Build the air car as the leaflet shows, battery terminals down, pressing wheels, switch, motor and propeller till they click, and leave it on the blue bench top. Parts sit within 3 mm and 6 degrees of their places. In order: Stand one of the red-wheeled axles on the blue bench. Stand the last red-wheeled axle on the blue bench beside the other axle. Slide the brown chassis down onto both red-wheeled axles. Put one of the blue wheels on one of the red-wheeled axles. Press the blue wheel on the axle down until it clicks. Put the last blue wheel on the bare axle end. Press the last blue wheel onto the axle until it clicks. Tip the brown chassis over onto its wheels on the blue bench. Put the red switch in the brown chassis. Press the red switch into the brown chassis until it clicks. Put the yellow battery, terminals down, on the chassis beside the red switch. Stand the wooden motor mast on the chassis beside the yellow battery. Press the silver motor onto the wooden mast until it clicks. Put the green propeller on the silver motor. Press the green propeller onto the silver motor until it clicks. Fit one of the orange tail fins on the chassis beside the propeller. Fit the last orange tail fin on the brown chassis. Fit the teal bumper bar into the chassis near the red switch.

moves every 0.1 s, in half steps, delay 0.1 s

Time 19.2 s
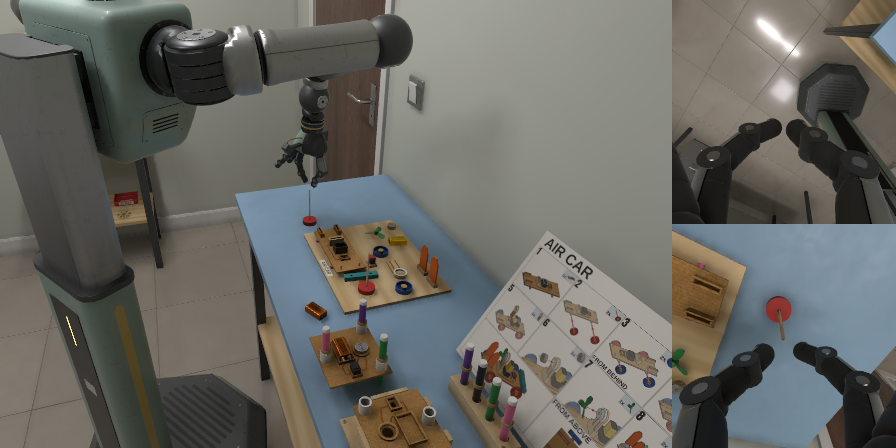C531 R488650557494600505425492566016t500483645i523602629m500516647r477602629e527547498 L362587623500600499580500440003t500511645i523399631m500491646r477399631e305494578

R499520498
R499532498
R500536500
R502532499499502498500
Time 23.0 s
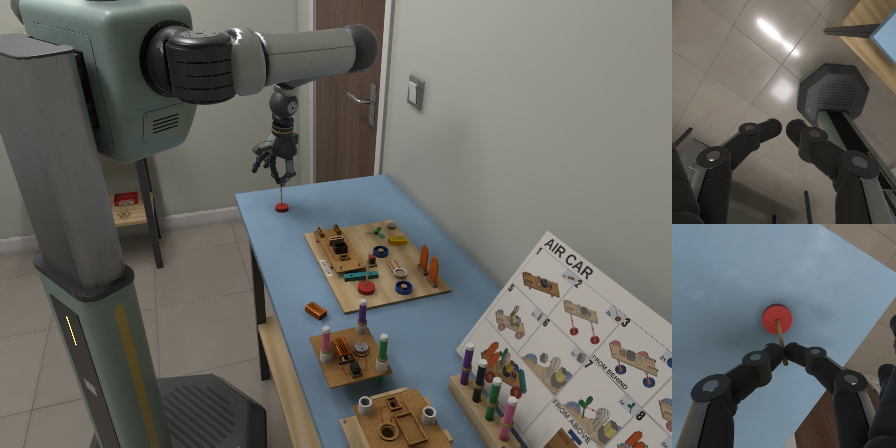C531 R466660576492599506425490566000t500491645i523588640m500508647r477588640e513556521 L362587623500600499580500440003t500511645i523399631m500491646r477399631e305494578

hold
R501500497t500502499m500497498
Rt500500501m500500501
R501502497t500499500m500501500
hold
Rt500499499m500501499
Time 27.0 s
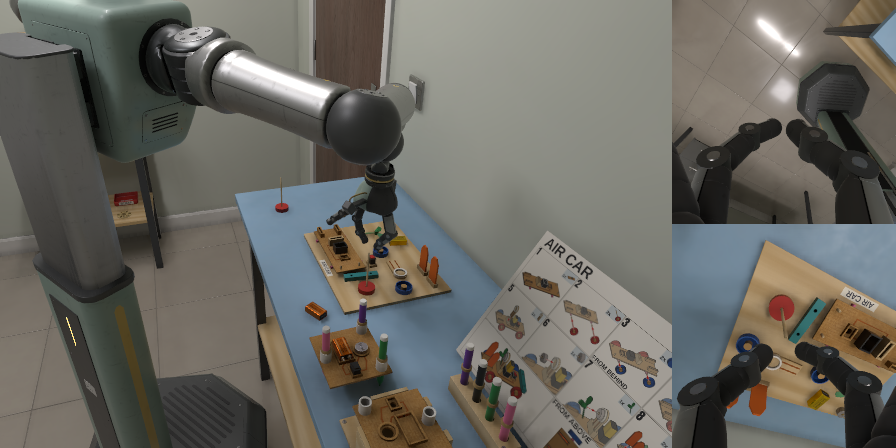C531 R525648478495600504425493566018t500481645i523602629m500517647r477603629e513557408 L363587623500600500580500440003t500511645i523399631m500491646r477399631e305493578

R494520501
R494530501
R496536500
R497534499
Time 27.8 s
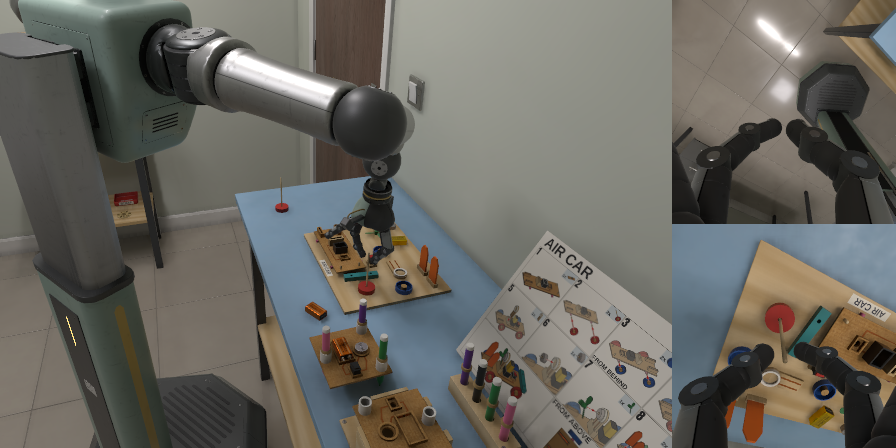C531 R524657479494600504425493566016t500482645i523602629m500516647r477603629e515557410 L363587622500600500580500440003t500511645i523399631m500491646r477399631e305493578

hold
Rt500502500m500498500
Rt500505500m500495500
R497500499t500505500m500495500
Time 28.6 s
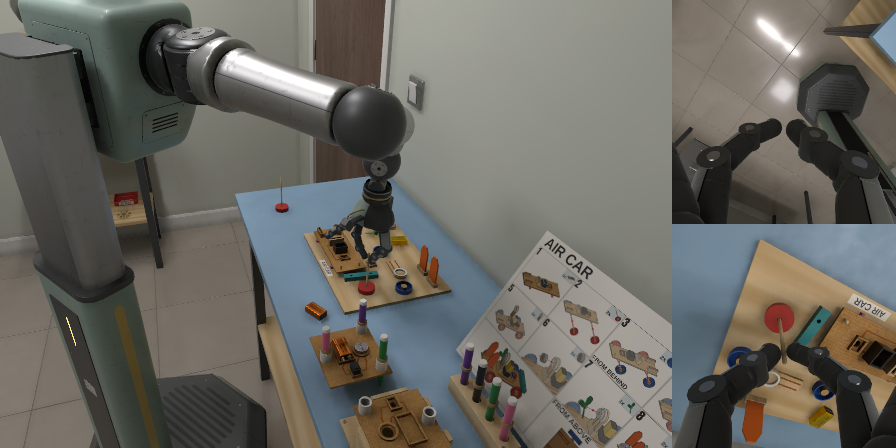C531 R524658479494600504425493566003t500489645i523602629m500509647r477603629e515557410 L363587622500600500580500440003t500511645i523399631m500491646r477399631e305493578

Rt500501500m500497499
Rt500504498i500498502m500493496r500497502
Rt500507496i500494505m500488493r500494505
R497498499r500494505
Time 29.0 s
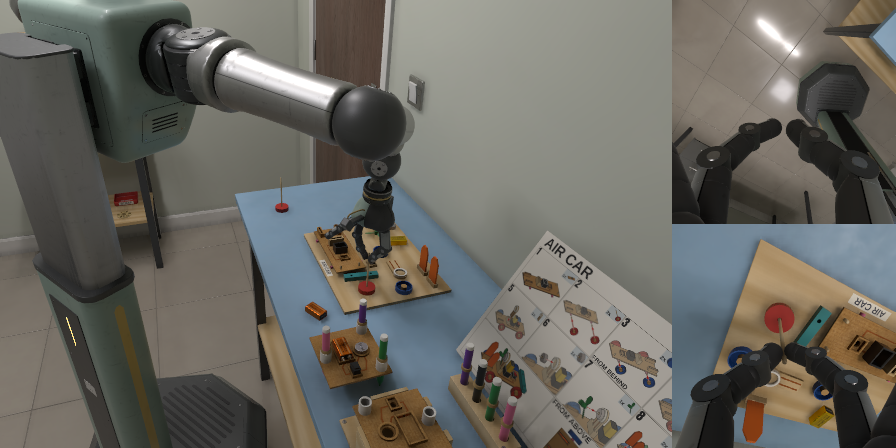C531 R524657479494600504425493566000t500490645i523602630m500507647r477601630e514557410 L363587622500600500580500440003t500511645i523399631m500491646r477399631e305493578

R499486498t500508496i500494505m500488495r500494505
R499470498t500505498i500494505m500493497r500494505
R498446501500498500500t500503499i500493505m500495499r500493505
R494428510500494500500i500497502m500494498r500493504
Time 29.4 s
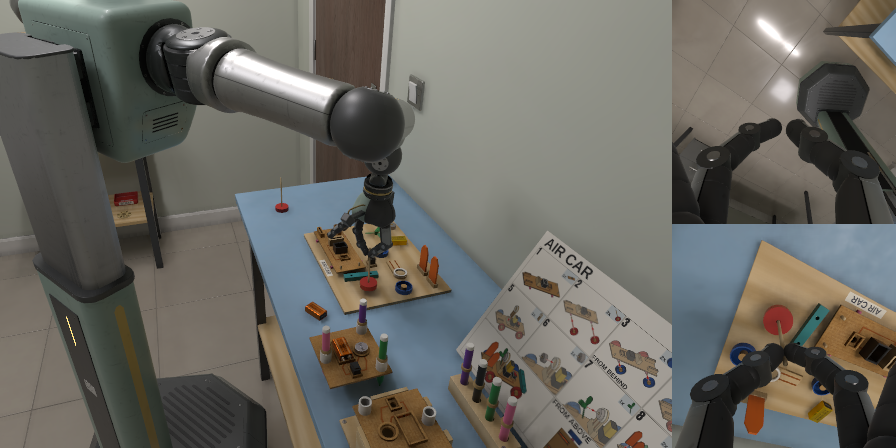C531 R524653478494600504425493566000t500491644i523594636m500507646r477594636e514557409 L363587622500600500580500440003t500511645i523399631m500491646r477399631e305493578

R484440545500488500500t500504498
R474460585500480500500t500505498i500498501m500491496r500496503
R467480610498476501500t500504498i500497502m500493497r500497502
R465494618498474501500r500498501
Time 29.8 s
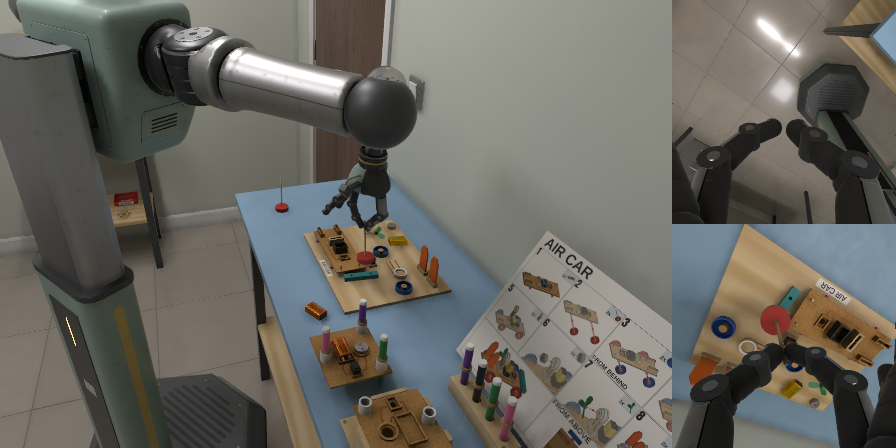C531 R521642491494600504418493557000t500491645i523590639m500507647r477587640e519555416 L362587622500600500580500440003t500511645i523399631m500491646r477399631e305493578

R463500619500476500500t500504499i500498501r500500499
R463498614503476501500r500502499
R462498613503476501500
R462498613500476500500e519472638
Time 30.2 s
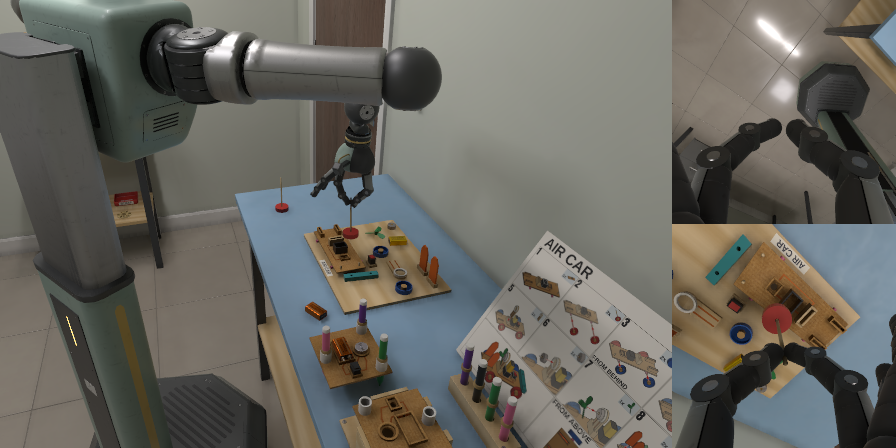C531 R514642517493600502409492541000t500491645i523588640m500507647r477587640e531550444 L363587623500600500580500440003t500511645i523399631m500491646r477399631e305493578

R464500616500474500500e507468640
R467498619502474499500e494478634
R464498616500476500500
R466498615500476500500
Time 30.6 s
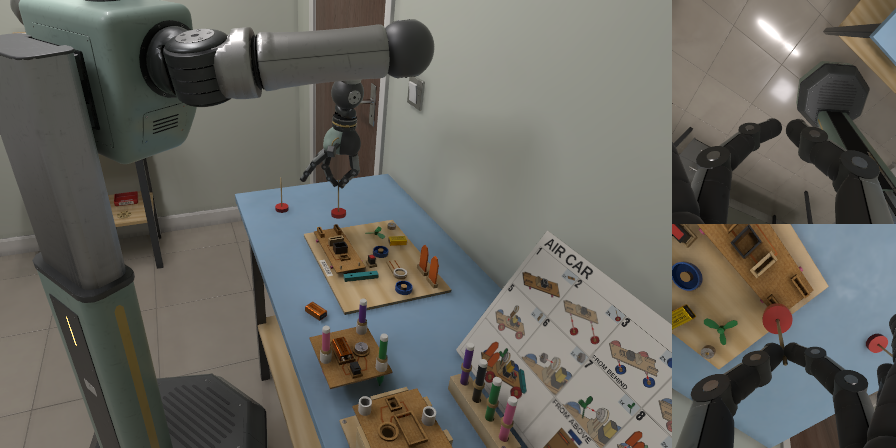C531 R506642543493600501403493523000t500491645i523588640m500507647r477588640e533545474 L362587623500600500580500440003t500511645i523399631m500491646r477399631e305494578

R466500612503476501500
R465500613503476501500
R466508612502476499500e448500613
R470522599502476499500e444506602
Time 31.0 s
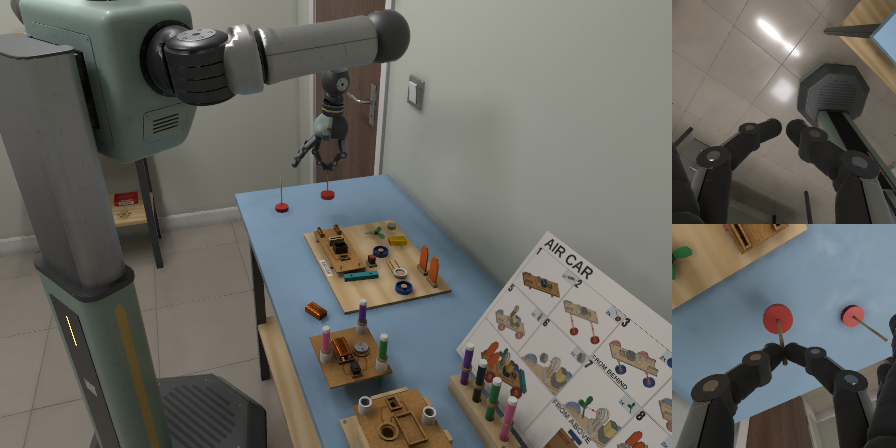C531 R499642568492600499400492505000t500491645i523588640m500507647r477588640e526545500 L362587623500600500580500440003t500511645i523399631m500491646r477399631e305494578

R480548564502482499500
R489568526502490499500t500505498i500499501m500492497r500499501
R500560500t500506497i500496502m500491496r500497502
R503538496t500505498m500492497r500496502
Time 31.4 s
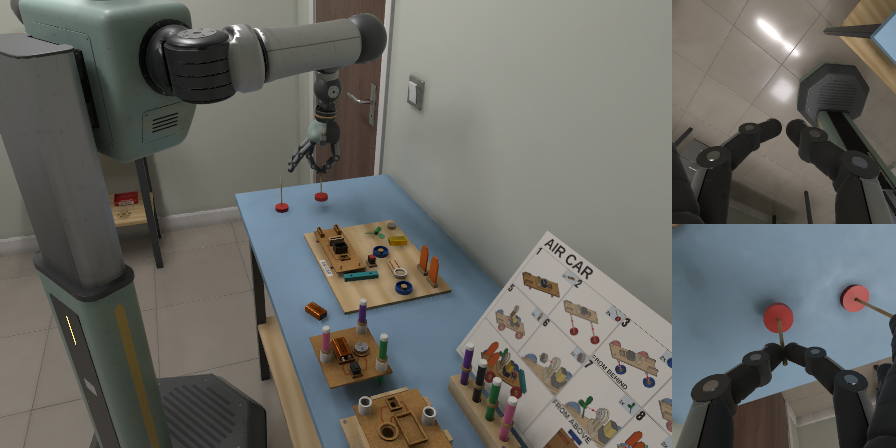C531 R495653581493600498400493494000t500491645i523588640m500507647r477587641e517550516 L362587623500600499580500440003t500511645i523399631m500491646r477399631e305494578

R502516495t500504498m500494497r500498501
Ri500501500
Ri500502499r500502499
Ri500503498m500494498r500503498
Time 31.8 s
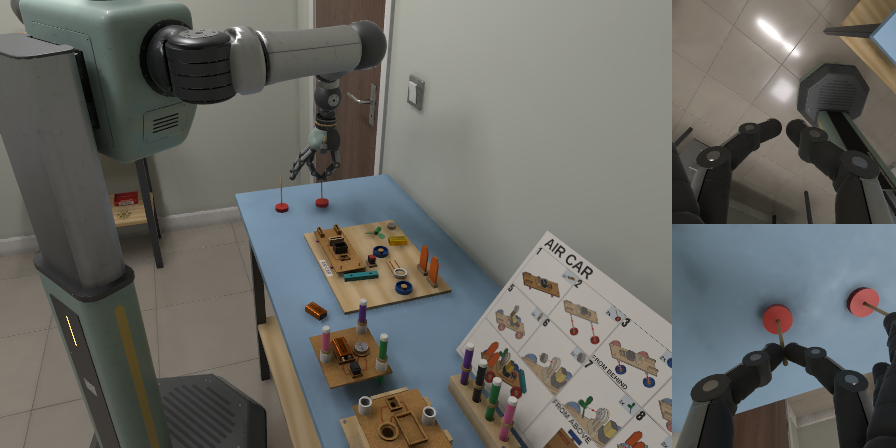C531 R496657580493600499400493494000t500491645i523585642m500507647r477585642e517553517 L362587623500600500580500440003t500511645i523399631m500491646r477399631e305494578

R501498497
hold
R503498496
R503498496
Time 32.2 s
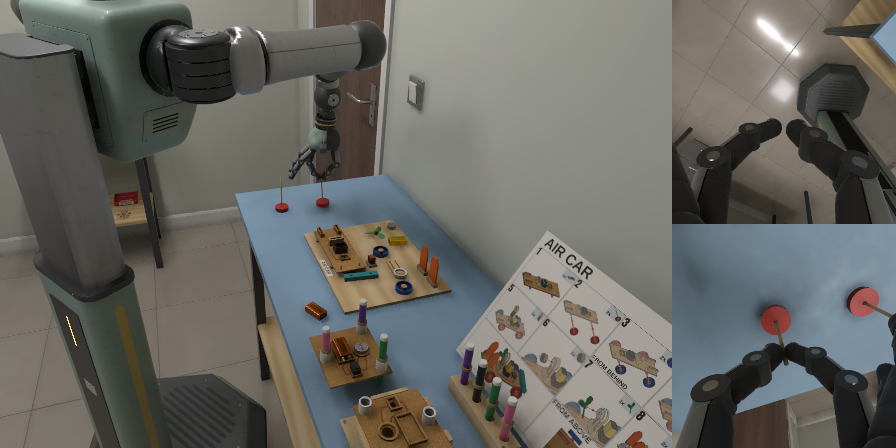C531 R496657580493600499400493494000t500491645i523587640m500508647r477587640e517553517 L362587623500600499580500440003t500511645i523399631m500491646r477399631e305494578

R503498496
hold
hold
hold
R502500495499498503500
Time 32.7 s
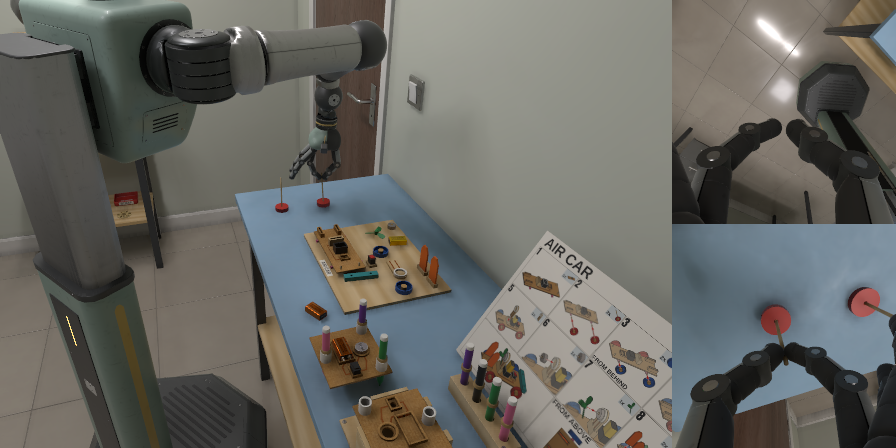C531 R496657580493600499400493494000t500491645i523587640m500508647r477587640e517553516 L362587623500600499580500440003t500511645i523399631m500491646r477399631e305494578

R503502494498498505500
R506504494499500507500
R506506494499500507500
R504508495498500505500
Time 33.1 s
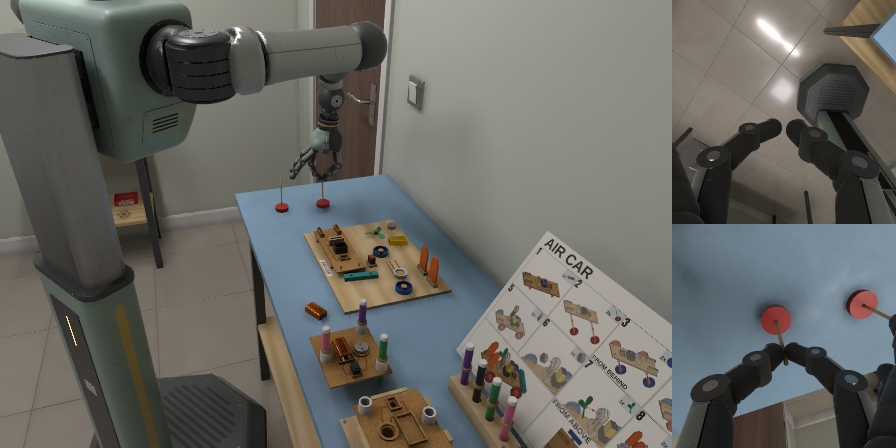C531 R497657580490599498401489493000t500491645i523587640m500508647r477587640e517554516 L362587623500600499580500440003t500511645i523399631m500491646r477399631e305494578

R502510495
R500506496501500502500
R501500497
hold
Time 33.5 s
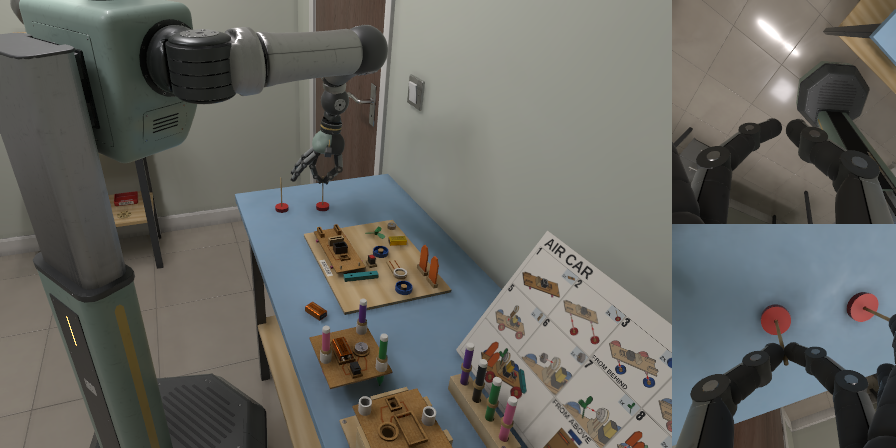C531 R497659579487599498401487493000t500491645i523587640m500508647r477587640e517555515 L362587623500600499580500440003t500511645i523399631m500491646r477399631e305494578

hold
R499500498t500502499m500495498
Rt500501500m500498500
R501502497t500499500m500501500
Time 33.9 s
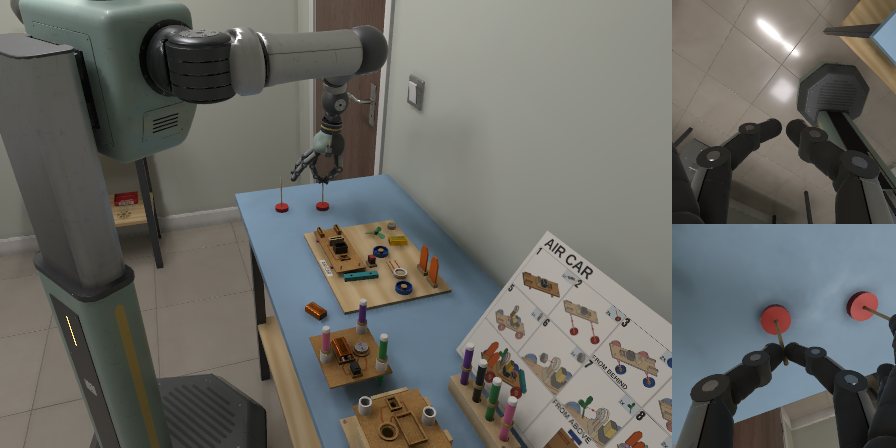C531 R497659579487599498401486493000t500491645i523587640m500508647r477587640e517555515 L362587623500600499580500440003t500511645i523399631m500491646r477399631e305494578

hold
Rt500499500m500501500
R500496496t500499500m500501500
R500484496t500497500m500503500
R500470496500502500500t500493500i500505497m500507500r500505497
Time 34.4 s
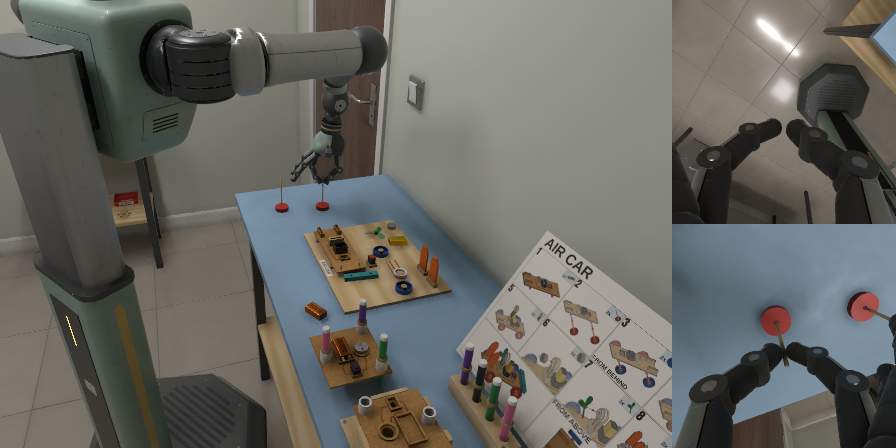C531 R497660579487599498401486493003t500489645i523587640m500509647r477587640e517555515 L362587623500600499580500440003t500511645i523399631m500491646r477399631e305494578

R503458485498508501500t500490500i500510494m500509499r500510493
R507456467495518503500t500488500i500511493m500511499r500511492
R512480436489536509500t500488500i500509493m500511500r500509493
R519510407482554512500t500487500m500512500r500506495
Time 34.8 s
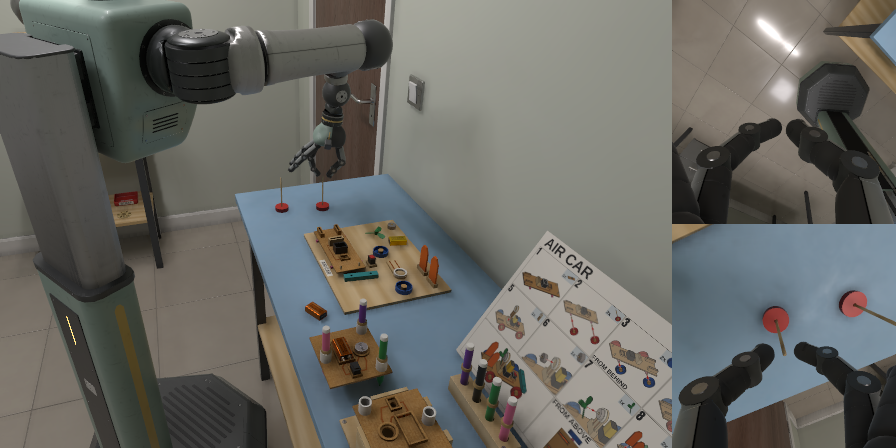C531 R498652576486599497401486500020t500481645i523597634m500518646r477595635e520552511 L362587623500600499580500440003t500511645i523399631m500491646r477399631e305494578

R523526393478562514500t500487500i500504496m500512500r500504497e538526424
R524528391478562514500t500487500m500512500e536522421
R521528390476562511500t500489500m500510500r500501499
R520528393474562510500m500507500
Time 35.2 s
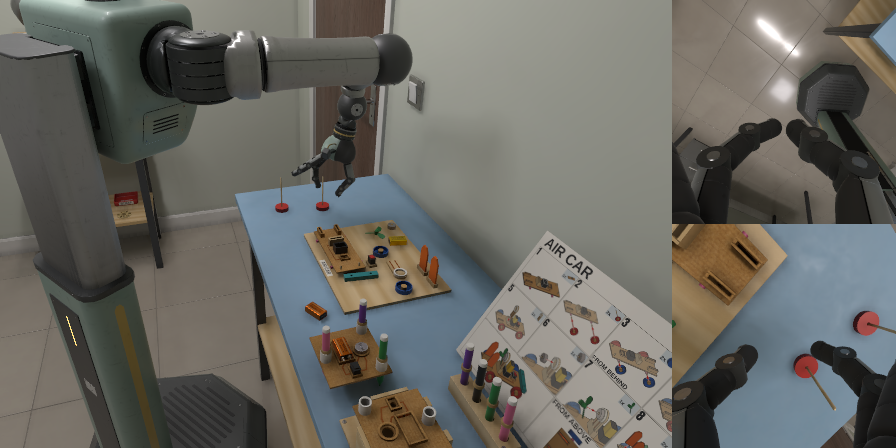C531 R502656555473596492413480545048t500467645i523599632m500532647r477602629e529556494 L363587623500600499580500440003t500511645i523399631m500491646r477399631e305494578

R521528390471562509500
R520528393469560510500
R518524405473552508500
R517522420476544506500
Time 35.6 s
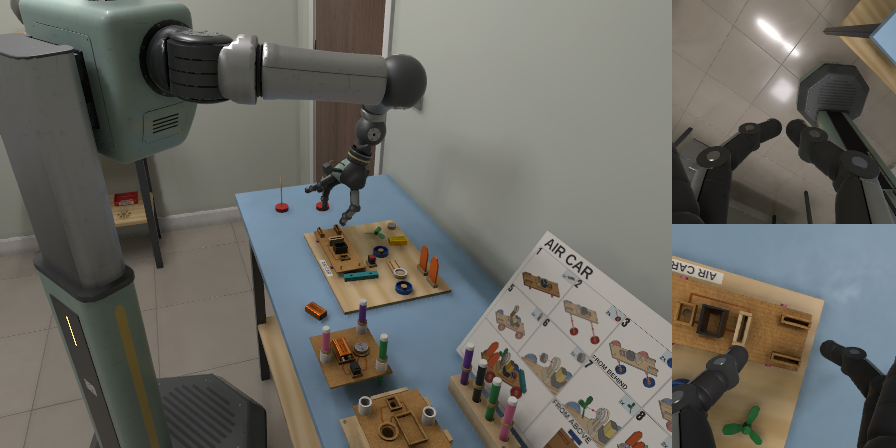C531 R506662531461591487444488582061t500460645i523599632m500538647r477602629e533562476 L362587623500600499580500440003t500511645i523399631m500491646r477399631e305494578

R513514440482532505500
R507508464489520504500
R502504483
hold
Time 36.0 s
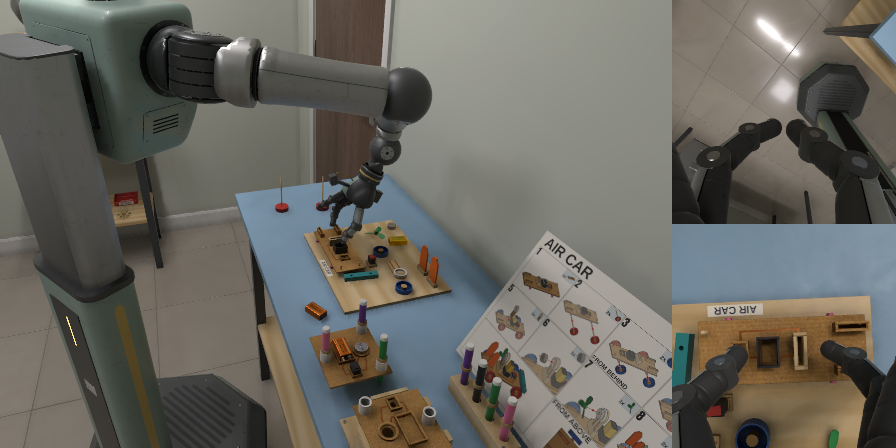C531 R509666518454588486467498594062t500460645i523599632m500539647r477602629e533564467 L363587622500600500580500440003t500511645i523399631m500491646r477399631e305494578

hold
hold
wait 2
R497498499
hold
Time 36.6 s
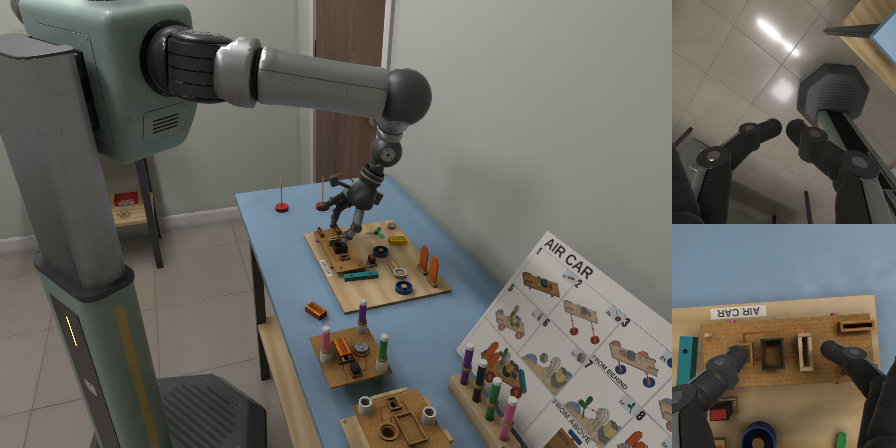C531 R508666518454587485468499595062t500460645i523599632m500539647r477602629e533564467 L363587623500600500580500440003t500511645i523399631m500491646r477399631e305494578

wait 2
R500506500
R501514502499502498500
R501524502
R500530500
